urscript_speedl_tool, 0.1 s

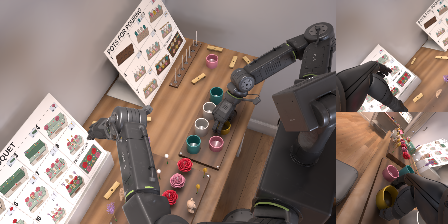R 164 1160 776, -1 100 2, -70 0 -72, 50, tips 13 7 104, 20 70 105, 5 70 105, -8 36 47, -18 35 43. L -191 861 539, 0 100 0, 83 0 -56, 81, tips 13 10 103, 18 -89 104, 3 -90 105, -11 -90 102, -24 -88 86. Base. Camera 1993, -3 81 59, 100 4 0

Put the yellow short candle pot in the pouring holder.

speedl(in_tool([0.001, -0.011, -0.089, 0.00, 0.00, 0.00]), a=5) # right
rq_move(53) # right
set_thumb([0.000, -0.035, 0.000]) # right
set_index([0.000, 0.038, 0.000]) # right
set_middle([0.000, 0.038, 0.000]) # right
set_ring([0.000, 0.010, 0.020]) # right
set_little([0.000, 0.000, 0.000]) # right
speedl(in_tool([0.000, 0.000, 0.000, 0.00, 0.00, 0.00]), a=5) # left
rq_move(0) # left
set_thumb([0.000, 0.000, 0.000]) # left
set_index([0.000, 0.000, 0.000]) # left
set_middle([0.000, 0.000, 0.000]) # left
set_ring([0.000, 0.000, 0.000]) # left
set_little([0.000, 0.000, 0.000]) # left
set_base([0.000, 0.000, 0.00])
